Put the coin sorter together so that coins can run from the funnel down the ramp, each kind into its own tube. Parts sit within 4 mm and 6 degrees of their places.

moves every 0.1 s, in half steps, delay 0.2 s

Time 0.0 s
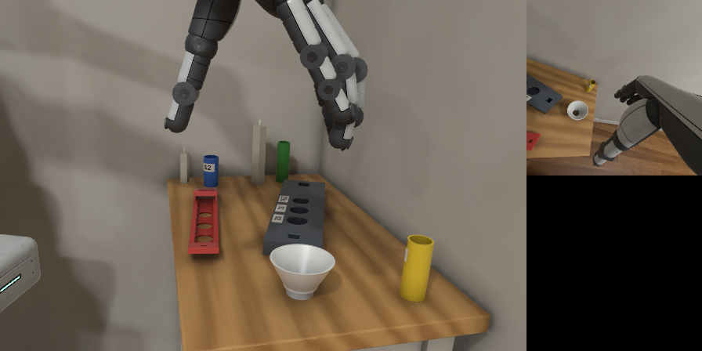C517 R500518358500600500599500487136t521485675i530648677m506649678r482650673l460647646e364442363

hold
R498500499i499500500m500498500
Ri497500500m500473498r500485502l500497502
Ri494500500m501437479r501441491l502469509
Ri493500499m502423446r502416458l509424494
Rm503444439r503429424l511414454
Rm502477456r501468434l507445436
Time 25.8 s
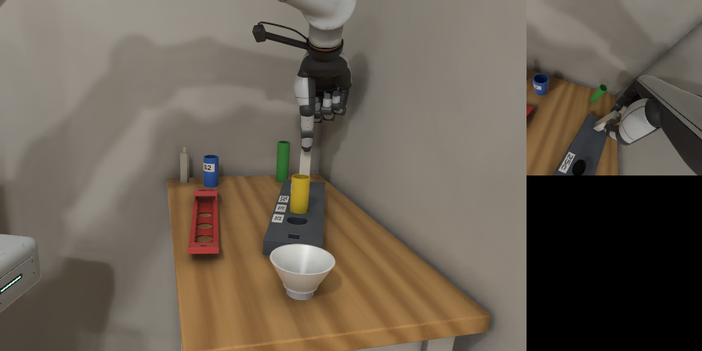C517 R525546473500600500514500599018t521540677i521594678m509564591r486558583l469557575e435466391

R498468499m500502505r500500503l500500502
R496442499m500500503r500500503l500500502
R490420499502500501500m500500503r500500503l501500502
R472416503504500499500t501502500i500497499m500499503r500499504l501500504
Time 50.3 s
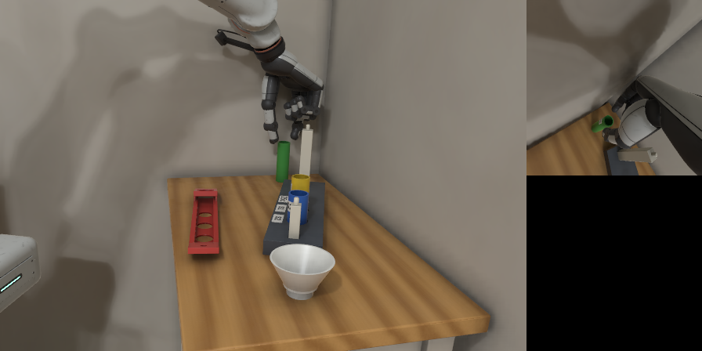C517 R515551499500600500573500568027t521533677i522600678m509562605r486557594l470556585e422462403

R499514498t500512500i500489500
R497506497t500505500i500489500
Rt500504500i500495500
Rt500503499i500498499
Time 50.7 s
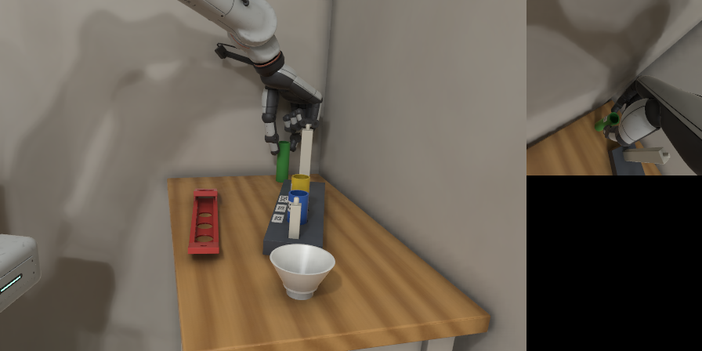C517 R515555499500600500573500568015t522541677i522594678m509562605r486557594l470556585e422463403

Rt501510497i501494498m500500497r500500497l500500497
Rt501515495i502488496m500499495r500500496
Rt501515496i502486496r500500496l501500496
R499494498m500500495r500500496l501501496
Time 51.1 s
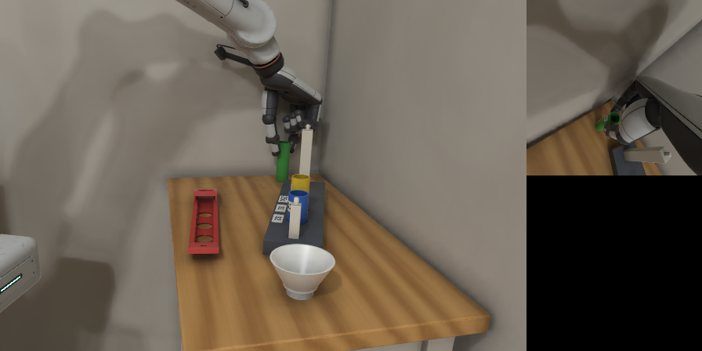C517 R515556499500600500573500568011t522544676i522591678m509562604r486557592l470556583e422462403

R499472498m500500495r500500496
R500446500r500501496l501501497
R498418499m500500496r500501496l500501497
R499402498m500500496r500501496l500501497
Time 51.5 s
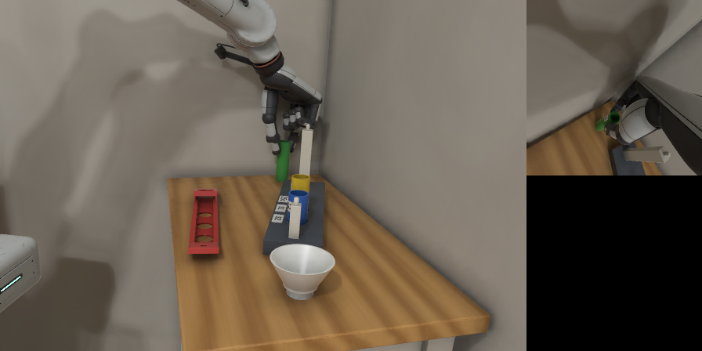C517 R515552499500600500573500568010t521545676i522590678m509562597r486557587l470557579e421461402

R498392491500502500500
R501392484500504500500i502486496m500501496r499501496l500501497
R503394468500510500500
R506404450499514502500
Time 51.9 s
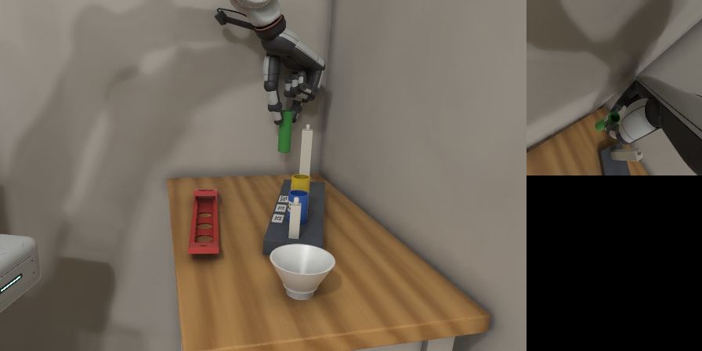C517 R515532498500600501574500567010t521545676i522590678m510561593r486558583l470558575e418458399

R508420429498520501500m500502498r500502498l500501498
R510438413498524499500
R511454401498528499500
R512470393498532499500
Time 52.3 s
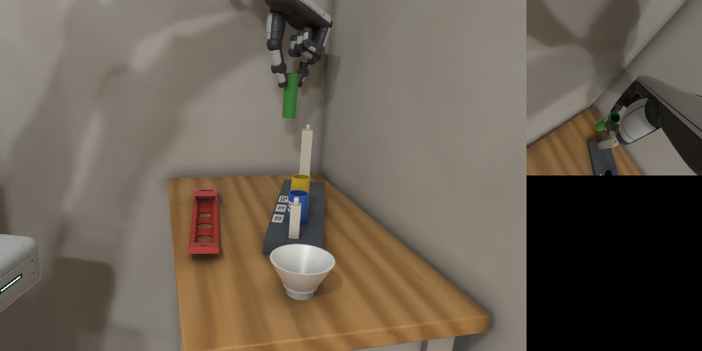C517 R516513486500600500582500558011t521545676i522590678m510564589r486559580l469559573e414453392

R512490391498532501500
R513508394498530501500
R513534402498530501500
R509560415498526499500
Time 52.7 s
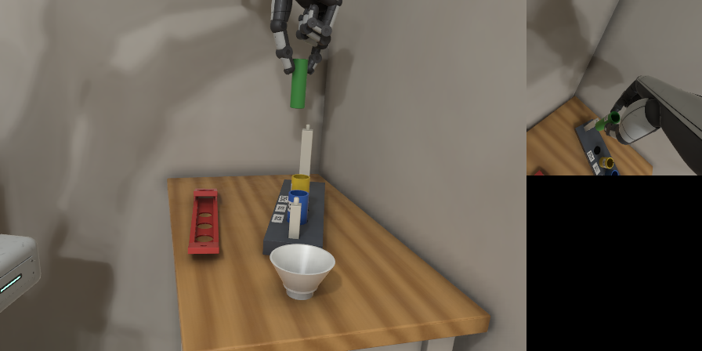C517 R519508467500600501592499540011t521545676i522590678m510564589r486560579l469559572e408448384

R504586441496516499500
R503600461496510499500
R501602484
R498596493
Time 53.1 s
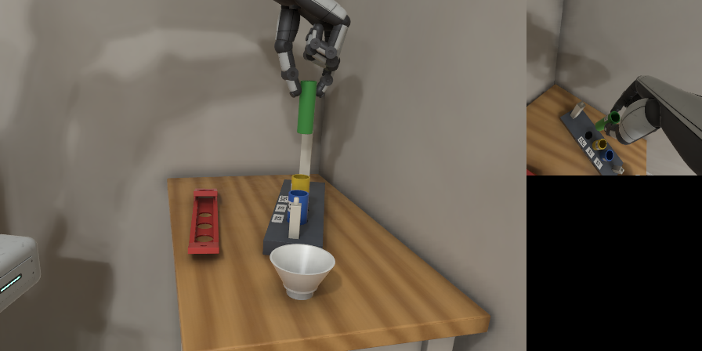C517 R521522448500600501597500522011t521545676i522590678m510564589r486560579l469559572e405446379

R497580497
R497562497500500500500
R499538498
R499522498
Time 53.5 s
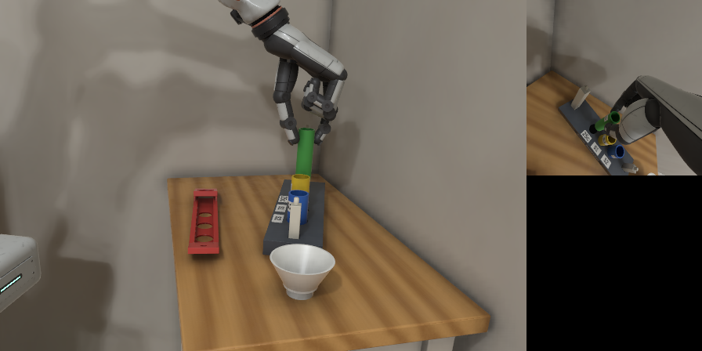C517 R522542447500600500598500521011t521545676i522590678m510564589r486560579l469559572e408447381

R498508499
R496502499
hold
R499498498
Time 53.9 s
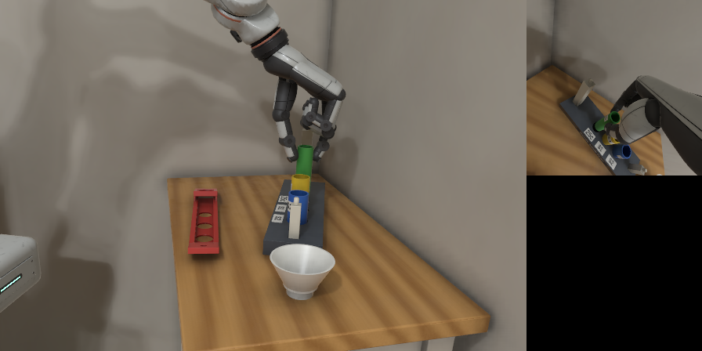C517 R522546447500600500598500521011t521545676i522590678m510564589r486560579l469559572e409447381

hold
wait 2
R496500499501500498500
R494504498501500496500
R494508498
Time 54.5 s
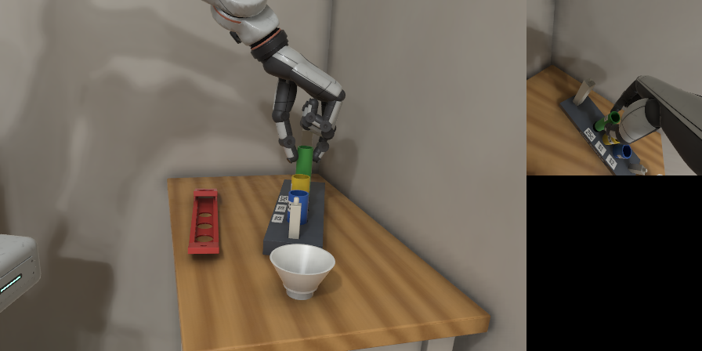C517 R522546447500600500598500521011t521545676i522590678m510564589r486560579l469559572e409447381

R496510499
R498514499
R498516499
R499518498
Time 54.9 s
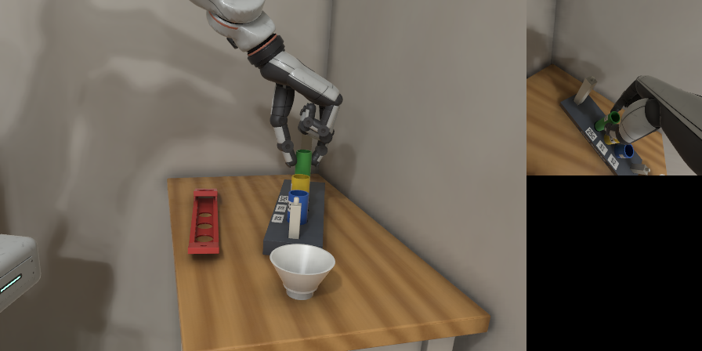C517 R521549447502600500598498521011t521545676i522590678m510564589r486560579l469559572e409447381

R497518497
R499514498
R498506499
hold
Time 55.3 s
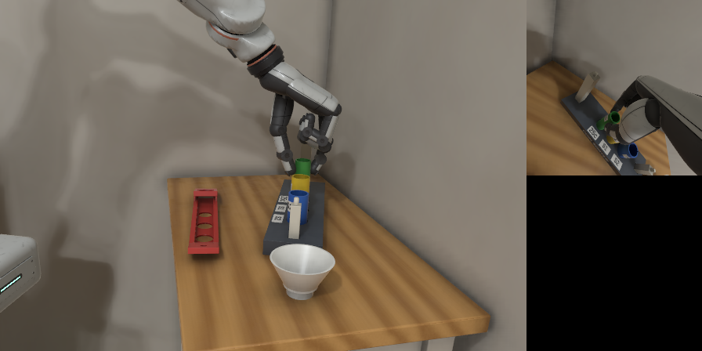C517 R521553447501600500598499521011t521545676i522590678m510564589r486560579l469559572e410448382

hold
R499488498
R499476498
R499470498
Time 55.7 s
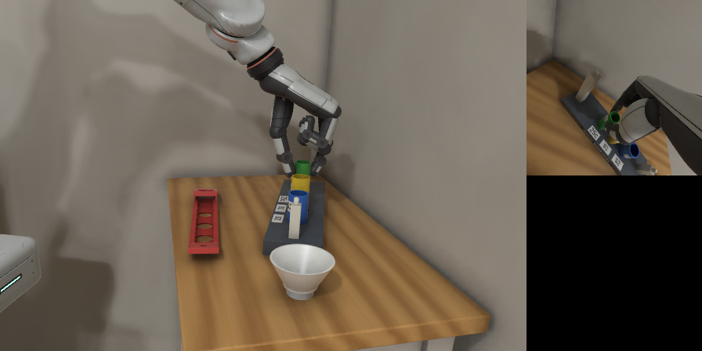C517 R521553447501600500598499521011t521545676i522590678m510564589r486560579l469559572e410448382

R498470499
R498474499
R498476499t503514496r499501500
R499486498
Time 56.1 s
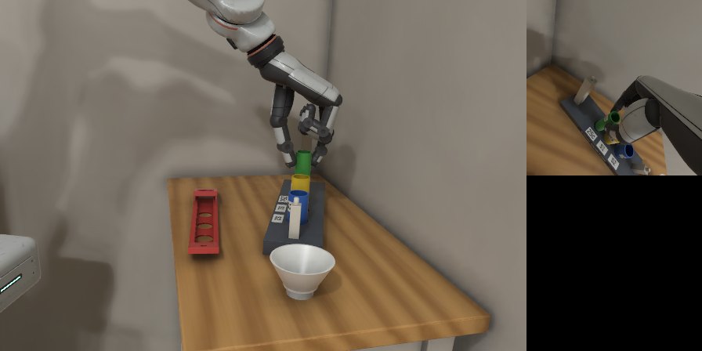C517 R521547447502600500598498521011t521545676i522590678m510564589r486560579l469559572e408447381

hold
hold
hold
hold
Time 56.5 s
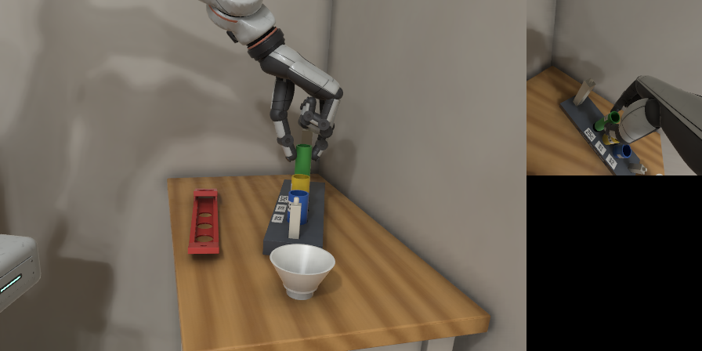C517 R521546447502600500598498521011t523545676i522590678m510564589r485561579l469559572e407447381

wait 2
R499502498t501513496
R499506498502500499500
R499510498
R499514498
R498518499
